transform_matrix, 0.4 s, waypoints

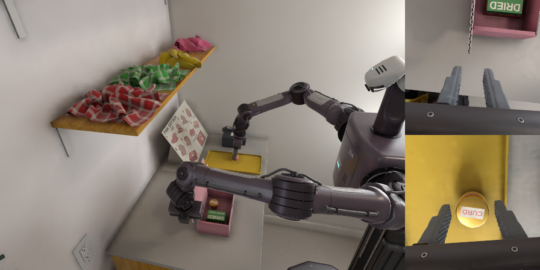R 562 -431 44, 16 0 -99, 3 -100 0, 57. L 650 186 176, 0 -31 -95, -100 -2 1, 28. Base. Camera 433 752 911, 22 -82 -53, -97 -23 -5
right matrix: 0.987 0.026 0.159 0.562 0.026 -1.000 0.005 -0.431 0.160 -0.001 -0.987 0.044; gripper: 0.057
left matrix: 0.026 -1.000 -0.002 0.650 -0.952 -0.024 -0.306 0.186 0.306 0.010 -0.952 0.176; gripper: 0.028
base: 0.000 0.000 0.000

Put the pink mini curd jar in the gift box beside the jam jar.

right matrix: 0.987 0.031 0.160 0.560 0.030 -1.000 0.007 -0.430 0.160 -0.002 -0.987 0.033
left matrix: 0.026 -1.000 -0.003 0.650 -0.952 -0.024 -0.306 0.187 0.306 0.011 -0.952 0.176
base: 0.000 0.000 -0.001
